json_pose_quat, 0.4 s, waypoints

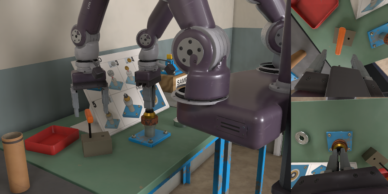R 380 59 128, -1 -1 -100, -36 93 0, 11. L 399 277 154, 0 0 -100, -41 -91 1, 76. Base. Camera -374 733 456, 72 -63 -29, -66 -75 -2
{"right": {"position": [0.380, 0.059, 0.128], "rotation": [0.008, 0.185, -0.983, 0.002], "gripper": 0.011}, "left": {"position": [0.399, 0.277, 0.154], "rotation": [0.002, 0.977, -0.212, -0.002], "gripper": 0.076}, "base": [0.000, 0.000, 0.000]}

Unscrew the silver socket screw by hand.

{"right": {"position": [0.381, 0.060, 0.128], "rotation": [0.005, 0.587, -0.809, 0.000], "gripper": 0.003}, "left": {"position": [0.400, 0.277, 0.153], "rotation": [0.003, 0.977, -0.212, 0.000]}, "base": [0.001, 0.000, 0.000]}
